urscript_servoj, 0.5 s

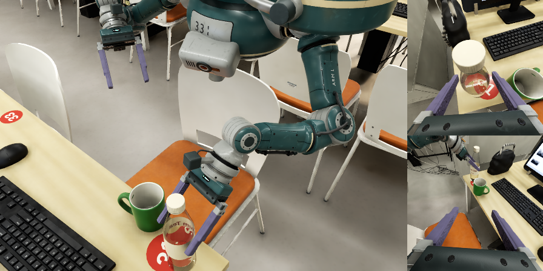R joints 7 51 10 141 -94 81 -12, 295 -137 983, 40 65 -65, 86 -51 1, 80. L joints 31 38 -31 102 -149 66 24, 491 207 871, 70 -12 -71, -17 -98 0, 80. Torso joints 516. Camera 721 473 1442, -57 -48 -67, -64 77 -1
servoj([0.1166, 0.8975, 0.1769, 2.4609, -1.6385, 1.4164, -0.2040]) # right
rq_move(0) # right
servoj([0.5447, 0.6684, -0.5402, 1.7777, -2.5943, 1.1557, 0.4213]) # left
rq_move(0) # left
set_torso([0.516])

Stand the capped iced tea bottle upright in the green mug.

rq_move(80) # left
